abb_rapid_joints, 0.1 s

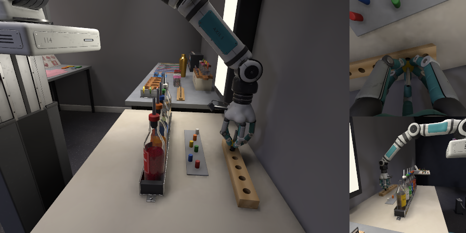R joints -7 77 55 0 47 -21, 735 87 68, 0 0 -100, 88 47 0, 21, tips 0 -19 147, 19 -6 147, 11 15 147, -10 14 146, -17 -5 147. Torso joints 861. Base. Camera 625 -525 401, -17 91 -39, 98 20 4
MoveAbsJ [-7.3,77.3,55.4,-0.1,46.9,-20.7], vmax, fine, tool0;
g_MoveTo 20.9;
Set_thumb [0.0,-18.8,146.5];
Set_index [19.0,-5.8,146.7];
Set_middle [10.9,15.5,147.1];
Set_ring [-10.3,14.2,146.2];
Set_little [-16.5,-5.4,147.1];
Set_torso [860.9];
Set_base [0.0,0.0,0.0];

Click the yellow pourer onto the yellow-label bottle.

MoveAbsJ [-7.7,69.9,62.1,-0.1,47.7,-20.2], vmax, fine, tool0;
g_MoveTo 6.1;
Set_thumb [0.0,-4.5,139.0];
Set_index [-1.8,0.2,134.1];
Set_middle [-1.1,-3.5,134.1];
Set_ring [1.3,-1.2,134.7];
Set_little [5.0,1.3,134.3];
